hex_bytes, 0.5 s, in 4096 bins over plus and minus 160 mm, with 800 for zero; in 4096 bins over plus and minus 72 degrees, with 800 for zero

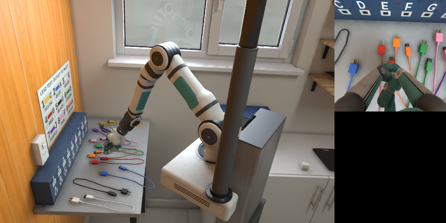R -283 881 1147, -58 82 -3, 63 47 62, 11, tips 0 23 109, -21 10 84, 6 8 147, 3 -7 130, -9 -3 146. Base. Camera 944, 3 48 88, 100 -5 0

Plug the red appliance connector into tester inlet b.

8417AEA837D77D37F2E12800800800800800800800800800800800800800800800800800800
